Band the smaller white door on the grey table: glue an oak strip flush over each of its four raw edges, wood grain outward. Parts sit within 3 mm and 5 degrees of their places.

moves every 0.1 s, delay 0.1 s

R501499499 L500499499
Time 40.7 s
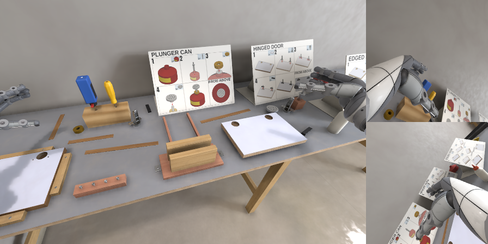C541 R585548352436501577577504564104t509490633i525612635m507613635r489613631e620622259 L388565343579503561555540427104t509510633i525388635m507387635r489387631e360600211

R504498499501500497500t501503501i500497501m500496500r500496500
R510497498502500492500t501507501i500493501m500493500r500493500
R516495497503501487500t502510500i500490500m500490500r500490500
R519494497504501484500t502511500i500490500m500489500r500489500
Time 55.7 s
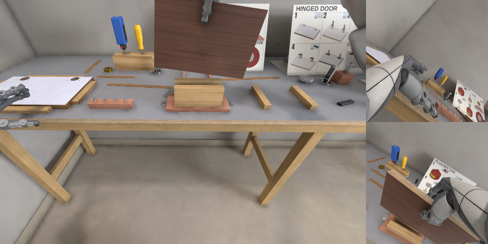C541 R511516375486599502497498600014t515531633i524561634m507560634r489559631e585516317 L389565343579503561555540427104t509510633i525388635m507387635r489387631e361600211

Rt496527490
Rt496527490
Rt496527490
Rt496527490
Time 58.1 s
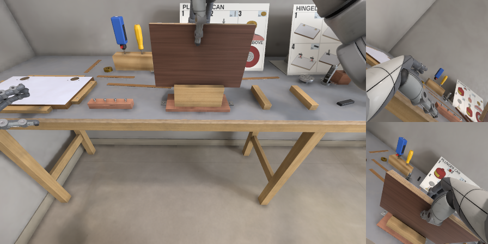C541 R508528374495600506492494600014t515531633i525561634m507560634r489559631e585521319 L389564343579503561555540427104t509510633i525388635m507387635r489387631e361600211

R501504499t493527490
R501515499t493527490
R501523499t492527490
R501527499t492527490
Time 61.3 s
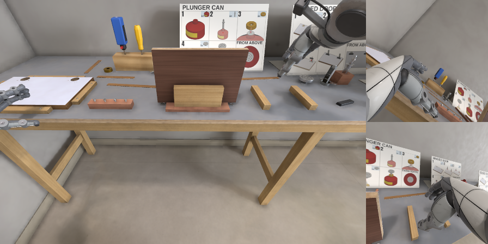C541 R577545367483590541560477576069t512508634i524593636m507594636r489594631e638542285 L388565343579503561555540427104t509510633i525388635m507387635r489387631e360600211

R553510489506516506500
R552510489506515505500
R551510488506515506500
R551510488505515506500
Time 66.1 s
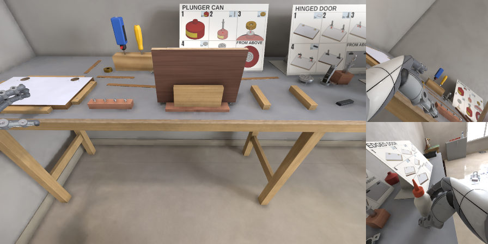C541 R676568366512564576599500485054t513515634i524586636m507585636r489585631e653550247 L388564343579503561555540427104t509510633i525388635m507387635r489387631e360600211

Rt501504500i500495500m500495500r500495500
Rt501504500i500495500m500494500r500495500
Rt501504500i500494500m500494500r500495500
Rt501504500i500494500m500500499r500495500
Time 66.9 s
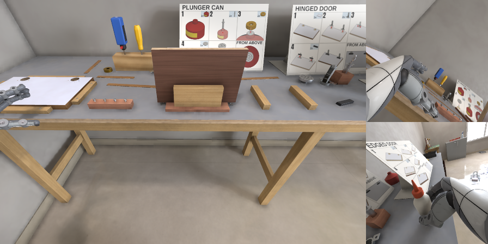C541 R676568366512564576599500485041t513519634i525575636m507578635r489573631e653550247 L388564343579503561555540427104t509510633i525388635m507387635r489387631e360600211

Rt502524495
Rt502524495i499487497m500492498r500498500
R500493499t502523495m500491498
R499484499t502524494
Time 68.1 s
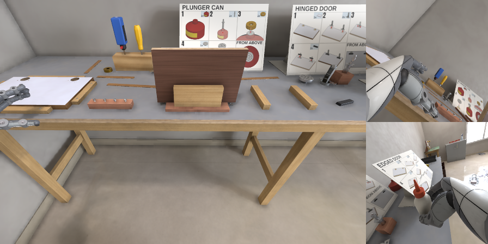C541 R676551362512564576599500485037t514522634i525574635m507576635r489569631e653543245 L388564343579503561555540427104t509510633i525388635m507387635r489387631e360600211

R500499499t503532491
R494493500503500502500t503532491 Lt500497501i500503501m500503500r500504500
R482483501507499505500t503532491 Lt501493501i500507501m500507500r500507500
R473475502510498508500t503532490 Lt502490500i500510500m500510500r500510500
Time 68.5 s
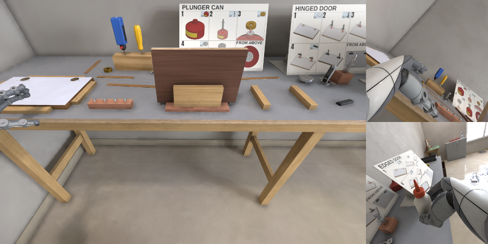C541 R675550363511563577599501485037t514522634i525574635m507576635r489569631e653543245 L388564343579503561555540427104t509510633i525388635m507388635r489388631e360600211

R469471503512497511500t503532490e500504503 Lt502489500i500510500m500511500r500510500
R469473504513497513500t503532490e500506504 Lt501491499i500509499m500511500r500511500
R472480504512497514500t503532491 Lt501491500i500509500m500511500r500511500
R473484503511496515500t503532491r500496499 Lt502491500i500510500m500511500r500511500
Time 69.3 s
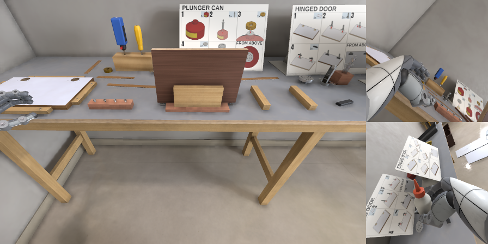C541 R648532367483531594589545501037t514522634i525574635m507576635r489569631e653546247 L388565343579503561555540427051t513483634i525416636m506416635r489416631e360600211

R473492502508497517500t502532490 Lt500498500i500505500m500504500r500504500
R470493502507496517500t502532491 Lt500498500
R469495502506496517500t502532491
R469496501505497518500t502532491 Lt500491499i500505499m500503499
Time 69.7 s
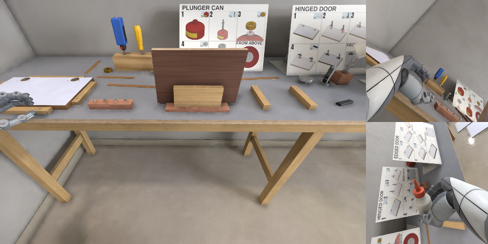C541 R635529368473514595574566511037t514522634i525574635m507576635r488569631e653551250 L388565343579503561555540427040t514478634i525422636m506422635r489421631e360600211

R468497501504496518500t502532490e496516515 Lt500499500i500501500m500501500
R466498502503496518500t502532490e495518518 Lt500497500i500503500m500502500
R466498502502496518500t502532490 Lt499503501i500498501m500499501
R466499502501496518500t502532491 Li500498500m500499500
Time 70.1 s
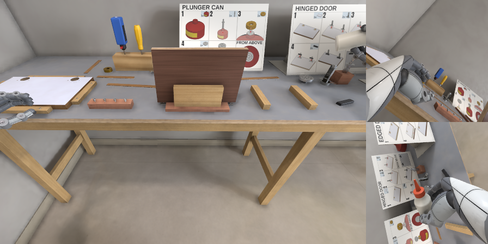C541 R622527369467502594556581517037t514522634i525574635m507576635r488569631e651557257 L388564343579503561555540427035t514475634i525424635m506423635r489422631e360600211

R467500501500496518500t502532491 Li500498500
R467500501499496518500t502532491r501496499
R468500501499496519500t502532490m499489496
R469501501498496518500t502532490
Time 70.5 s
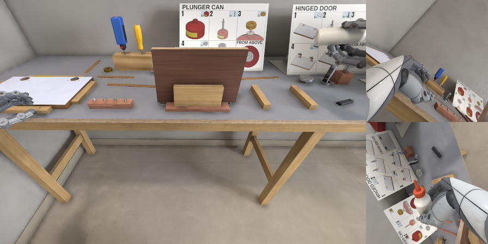C541 R605527370463491592527594519037t514522634i525574635m507576635r489569631e648562264 L388564343579503561555540427038t514476634i525422635m506422635r489422631e360600211

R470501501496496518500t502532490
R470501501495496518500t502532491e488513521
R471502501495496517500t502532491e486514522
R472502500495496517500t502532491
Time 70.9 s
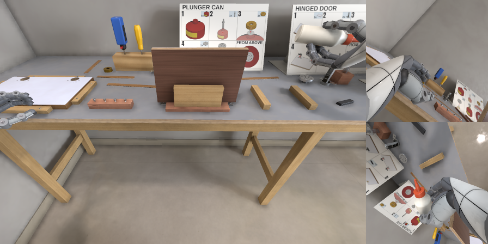C541 R592528371461486591498599514037t514522634i525574635m506576635r489569631e644568273 L388564343579503561555540427038t514476634i525422635m506422635r489422631e360600211

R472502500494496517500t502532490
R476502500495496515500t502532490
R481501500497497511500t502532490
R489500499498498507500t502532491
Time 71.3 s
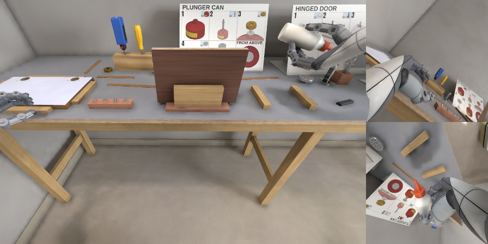C541 R581529371460484590474597505037t514522634i525574635m506576635r489569631e638573280 L388565343579503561555540427038t514476634i525422635m506422635r489422631e360600211

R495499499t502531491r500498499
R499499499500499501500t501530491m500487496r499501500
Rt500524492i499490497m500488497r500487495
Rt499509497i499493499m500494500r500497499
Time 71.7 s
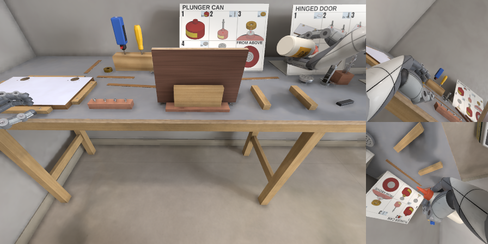C541 R578529371459484590470595503000t519548628i523559631m506565632r489568631e637575282 L388564343579503561555540427038t514476634i525422635m506422635r489422631e360600211

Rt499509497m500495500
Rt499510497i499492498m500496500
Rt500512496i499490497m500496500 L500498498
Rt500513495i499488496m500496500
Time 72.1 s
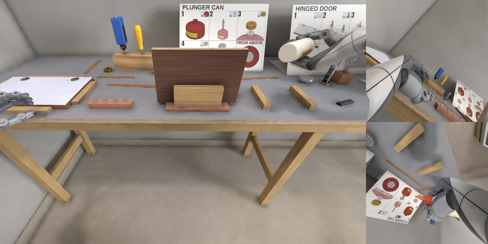C541 R578529371459484590470595504000t519549629i523559633m506559632r489565630e637575282 L388564343579503561555540427038t514476634i525422635m506422635r489422631e360600211

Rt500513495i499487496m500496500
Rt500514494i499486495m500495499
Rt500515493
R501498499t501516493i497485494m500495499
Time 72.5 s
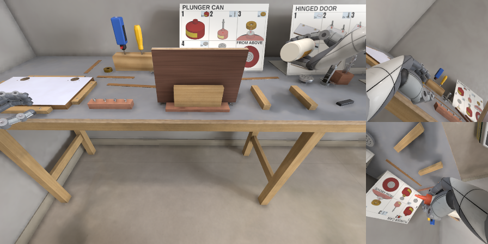C541 R578529371459484590470595504000t519549629i525558634m506556632r489565630e637575282 L388564343579503561555540427038t514476634i525422635m506422635r489422631e360599211

R501495499t501516493e499496501 L501495499e500496501
R500489498t501517493e499490501 L501488499e500490501
R500482498t501518492i497484494m500496499e500483501 L500482499e500483501
R500476499t501518491i497484493e500477502 L500477499e499478501
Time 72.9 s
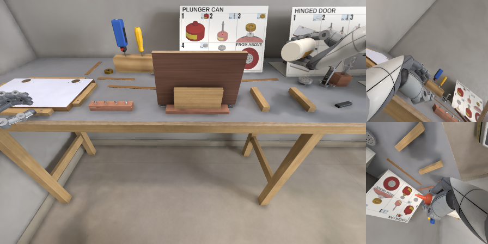C541 R578529371459484590470595504000t519549630i524558635m506554633r489565630e637576282 L388564343579503561555540427038t514476634i525422635m506422635r489422631e360600211

R500473499t501519491i498483493m499495498e499474503 L500473499e498476501
R501475499t501519490i499482492e499476502 L500474499e498477501
R501478499t501519490e500479501 L500478499e500480501
R500480499t501519491i494484493m500495498r500499500e500480500 L501480499e501481501
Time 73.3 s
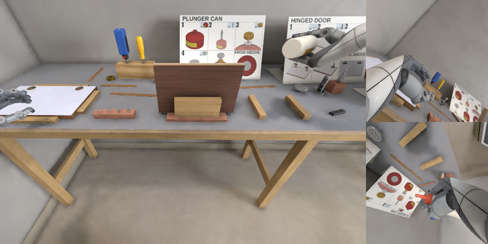C541 R579527371459484590470595504000t519551630i529554634m506553633r489565630e637575282 L388562343579503561555540427038t514476634i525422635m506422635r489422631e359599211

R500479499t501516492i492488494r500498500e499479501 L500479499e500480501
R501478499t501516492i492486493e499479501 L500478499e500480501
R501478498t501517492i495482492m500495498e499479501 L500478499e500479501
R500478498t501517492i496482492r500498500e500478501 L501478498e500479501
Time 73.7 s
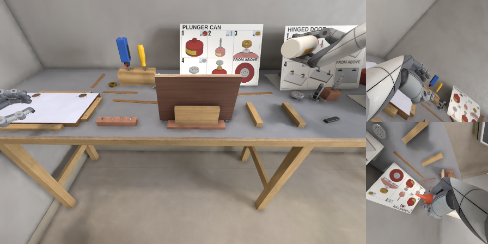C541 R579528371459484590470595504000t519552630i524558636m506552633r489564630e637575282 L388563343579503561555540427038t514476634i525422635m506422635r489422631e360600211

R500480499t501517491m500496498e500480500 L501480498e500481501
R500485499t501519491i502479491e500485499 L500486499e502484500
Rt501519491
Rt501518491r500499500 L500498499
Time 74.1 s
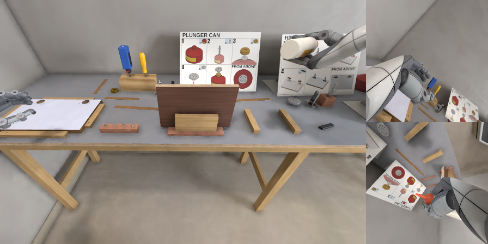C541 R578529371459484590470595504000t519552630i526557636m506552633r489563630e637575282 L388564343579503561555540427038t514476634i525422635m506422635r489422631e360600211

Rt501518491i492485493m500495498r500498500
Rt501518491i492487494
Rt501518491i492486494
R501499499t501518491i493483492r500498499
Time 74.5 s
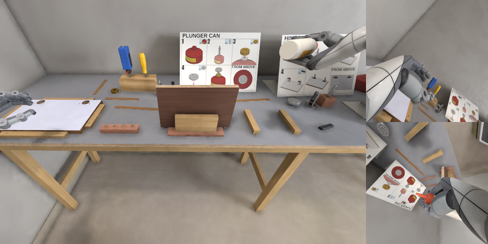C541 R578529371459484590470595504000t519552630i528556635m506552633r489563630e637575282 L388564343579503561555540427038t514476634i525422635m506422635r489422631e360599211

R506503507t501518491
R512508516t501518491m499494497
R515512521t502518491r500499500
R516513521t502519491i493482492
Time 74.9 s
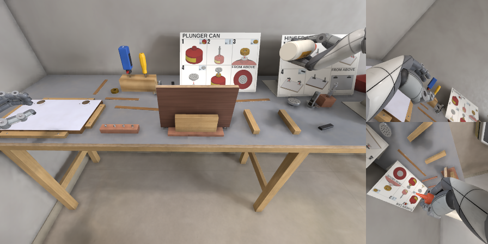C541 R581531375459484590470595504000t519552630i528555635m506551633r489562630e636576282 L388564343579503561555540427038t514476634i525422635m506422635r489422631e360599211

R516514521t502519491
R515514520t502519490
R515516519t502519490i494480490
R514519518t502519490
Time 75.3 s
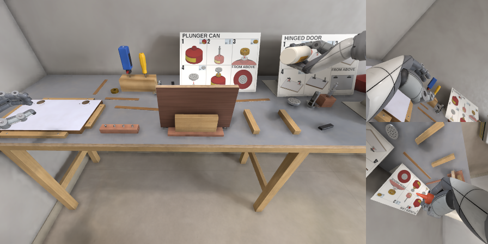C541 R588538386459484590470595503000t519552630i526557636m506551633r489562630e634579283 L388564343579503561555540427038t514476634i525422635m506422635r489422631e360599211

R513521516t502519490
R512522514t502519490
R511524512t502519490e493515500
R511526510t502519490
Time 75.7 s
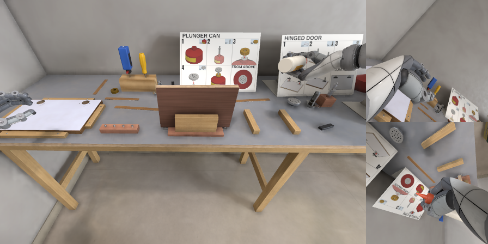C541 R594549394459484590470595504000t519552630i526557636m506551633r489561630e633584283 L388564343579503561555540427038t514476634i525422635m506422635r489422631e360599210

R510527508t502519490
R509528507t502519490
R509527506t502519490
R508527506t502519490
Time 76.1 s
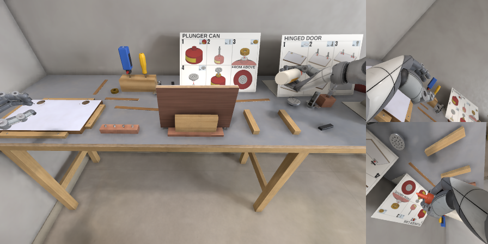C541 R598561398459484590470595504000t519552630i526557636m506551633r489561630e630591282 L388564343579503561555540427038t514476634i525422635m506422635r489422631e360599210

R508528507t502519490
R509528507t502519490
R508525506t502519490i494479490
R506521505t502519490
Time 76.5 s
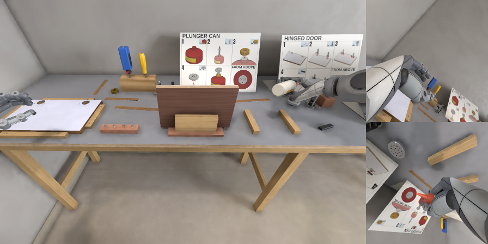C541 R602574401459484590470595504000t519552630i526557636m506551633r489561630e628596280 L388564343579503561555540427038t514476634i525422635m506422635r489422631e360599210

R504512502t502519490e495507501
Rt502519490
Rt502519490
Rt502519490i493479490
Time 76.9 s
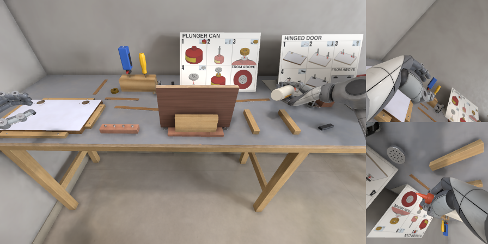C541 R603579402459483590470595504000t519553630i527556636m506551633r489562630e627599280 L388564343579503561555540427038t514476634i525422635m506422635r489422631e360599210

Rm500500498r500489495
Rm500493495
Rt504519490m500493495r499491496
Ri494477489r499497499
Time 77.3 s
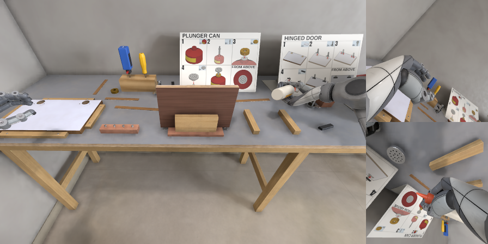C541 R603579402459484590470595504000t519552630i526557636m506550631r489555627e627599280 L388564343579503561555540427038t514476634i525422635m506422635r489422631e360599210

Rr499499500
Rt505520489m499495496
Rt505520489i495475488r500500501
hold
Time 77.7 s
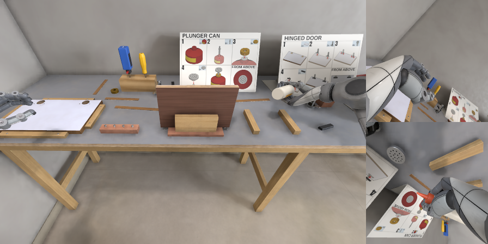C541 R603579402459484590470595504000t519552630i525558636m506548630r488555627e627599280 L388564343579503561555540427038t514476634i525422635m506422635r489422631e360599210

hold
hold
R504499499502501496500
R508499499505501491500
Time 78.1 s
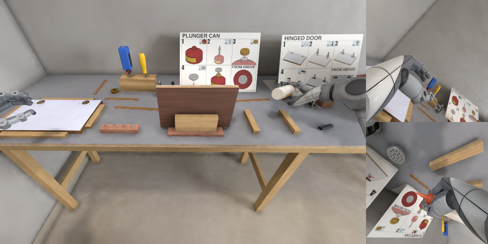C541 R603579402459483590471596504000t519552630i525557636m506548630r488556628e627599280 L388564343579503561555540427038t514476634i525422635m506422635r489422631e360599210

R510499498508500488500
R512499498509501485500
R513499498509501484500
R512499499510501485500
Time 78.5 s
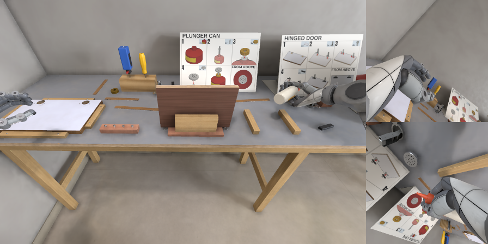C541 R608579402457481588491598516000t519552630i525557636m506548630r488556628e629599277 L388564343579503561555540427038t514476634i525422635m506422635r489422631e360599210

R512499499510501485500
R513499498509501485500
R511499497509501485500
R508499497510501484500
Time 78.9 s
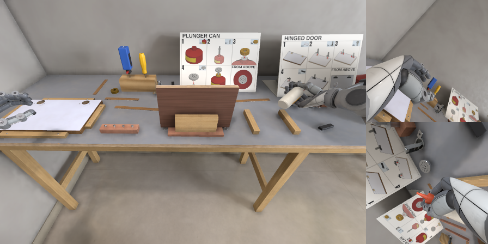C541 R613579402453479586511595529000t519552630i525557636m506548630r488556628e631600273 L388564343579503561555540427038t514476634i525422635m506422635r489422631e360599210

R504500496510501484500e499509492
R501500495510501485500
R497500494510501485500
R494500493510501485500
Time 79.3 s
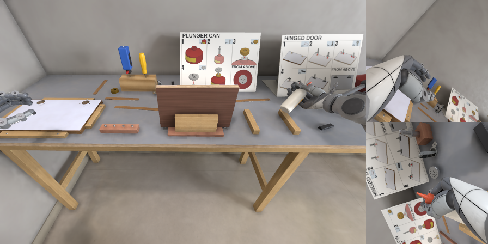C541 R614579400448478583536582544000t519552630i525557636m506548630r488556628e631603269 L388564343579503561555540427038t514476634i525422635m506422635r489422631e360599211

R489501491509501485500
R485501490509501485500
R482501489510501485500
R479501488510500485500
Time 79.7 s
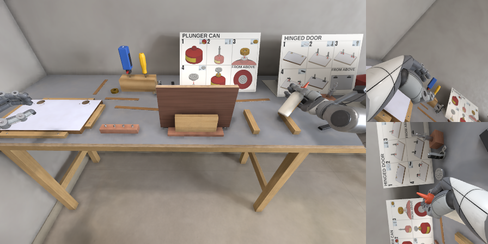C541 R609580397444479580554564555000t519552630i525557636m506548630r488556628e632606264 L388564343579503561555540427038t514476634i525422635m506422635r489422631e360599211

R477501487510500484500
R475502487510501484500
R474501487510501485500
R474501487509500485500
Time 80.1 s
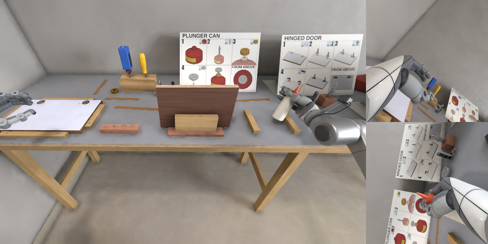C541 R600581392440480578566543561000t519552630i525557636m506548630r488556628e629613259 L388564343579503561555540427038t514476634i525422635m506422635r489422631e360599211

R475502487509500485500
R476502487509501486500
R480501489508501489500e481519495 L501499499
R485500492506500492500e482516497
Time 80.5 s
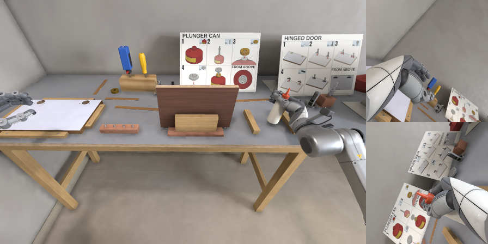C541 R587582386437484576575515565000t519552630i525557636m506548630r488556628e623621256 L388564343579503561555540427038t514476634i525422635m506422635r489422631e360599211

R493500496503500495500e490509499
Re497503500
hold
hold
R500503499
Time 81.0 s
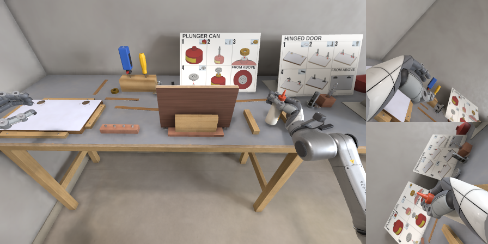C541 R585583385436485575575508565000t519552630i525557636m506548630r488556628e618626255 L388564343579503561555540427038t514476634i525422635m506422635r489422631e360599211

R500507499e495505498
R500508499e493507497
R501508499e494506498
Re497503498
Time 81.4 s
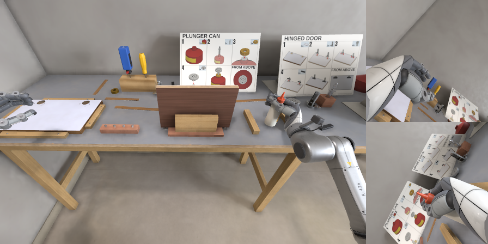C541 R584585385436485575575508565000t519552630i525557636m506548630r488556628e616627254 L388564343579503561555540427038t514476634i525422635m506422635r489422631e360599211

hold
R500500499
hold
Rt503515492i496482492m499497498
Rt501504497i499495498m500499499r500499500
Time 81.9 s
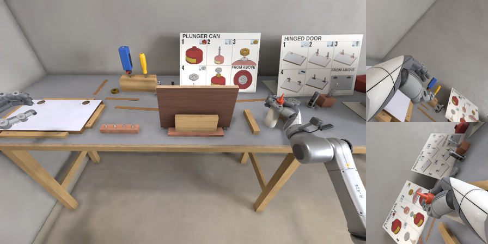C541 R585587385436485575575508565000t519552630i525557636m506548630r488556628e615628254 L389564343579503561555540427038t514476634i525422635m506422635r489422631e360599211

Rt500498499i500502501m500501500r500501500
Rt500497499i499504501
Rt500497500i500503501m500502501r500502500
Rt499497500i500502500m500503501r500502500
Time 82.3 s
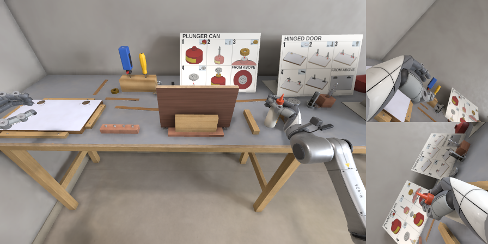C541 R585587385436485575575508565000t519550629i527560637m506548629r488556628e616628254 L388564343579503561555540427038t514476634i525422635m506422635r489422631e360599211

Rt499495501i499504500m500505501r500503500
Rt498487503i499510501m501512503r500508501
Rt497481504i499513500m500513503r500512502
Rt496478504i500512500m500517505r501516503
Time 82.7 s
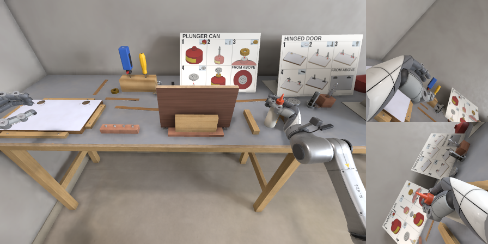C541 R585587385436485575575508565000t519548629i526564637m506551629r488560628e615628254 L388564343579503561555540427038t514476634i525422635m506422635r489422631e360599211

Rt497482502i499510498m500517503r501515502
Rt497485501i499508498m500517502r501513501
Rt498487501i499508499m500516502r500513500
Rt498488501i500509500m500514501r500512500
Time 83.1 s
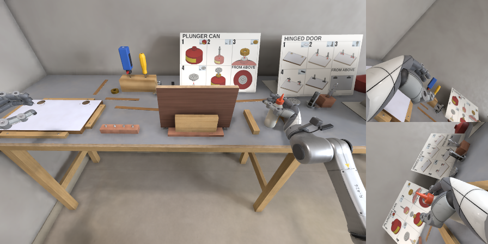C541 R585587385436485575575508565036t514524633i525578636m506573635r489579631e615628254 L388564343579503561555540427038t514476634i525422635m506422635r489422631e360599211

Rt498488501i500510500m500513501r500512500
Rt498489500i500511500m500512500r500512500
Rr500508500
Rt500498500r500503500
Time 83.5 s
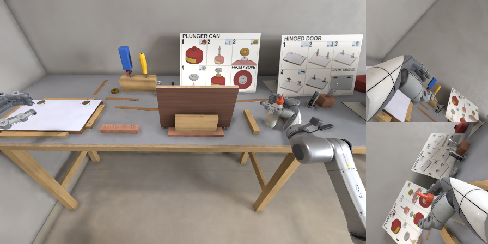C541 R585587385436485575575508565065t512509634i525590636m506590636r489594631e615628254 L388564343579503561555540427038t514476634i525422635m506422635r489422631e360599211

Rr500499500
Rr500498500
Rt500501500
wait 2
R504501495497500497500
R508502491493499493500
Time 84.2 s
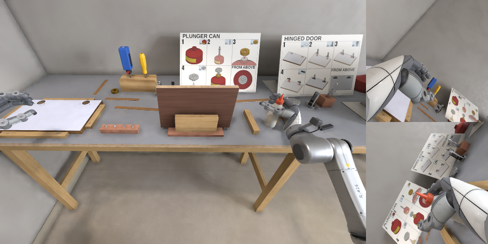C541 R585587385436485575575508565071t511507634i525594636m506594636r489596631e615628254 L388564343579503561555540427038t514476634i525422635m506422635r489422631e360599211

R512503488490499490500
R513503487488499488500
R513503487488499487500
R512504488488500487500
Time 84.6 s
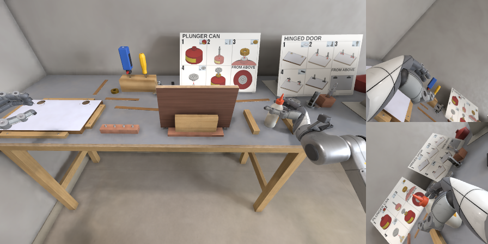C541 R589589381435504576576507565071t511507634i525594636m506594636r489596631e626620250 L388564343579503561555540427038t514476634i525422635m506422635r489422631e360599211

R508504491487500487500
R504505494487499487500
R501506498487499487500
R499506501487499487500
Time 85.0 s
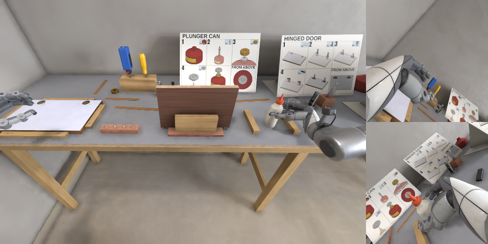C541 R592592377437528573577504564071t511507634i525594636m506594636r489596631e636608249 L388564343579503561555540427038t514476634i525422635m506422635r489422631e360600211

R497506502487499487500
R497506502488499488500
R497505502490499490500
R498503501493500492500
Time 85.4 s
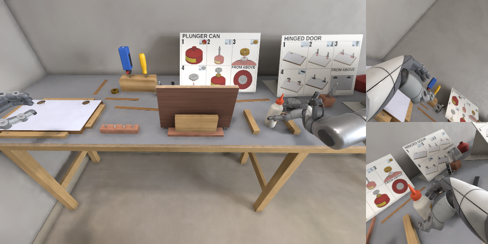C541 R592597377445555563576501565071t511507634i525594636m506594636r489596631e640598256 L388564343579503561555540427038t514476634i525422635m506422635r489422631e360600211

R499501500496500495500
hold
hold
Rt500502500i500501500m500498500r500498500
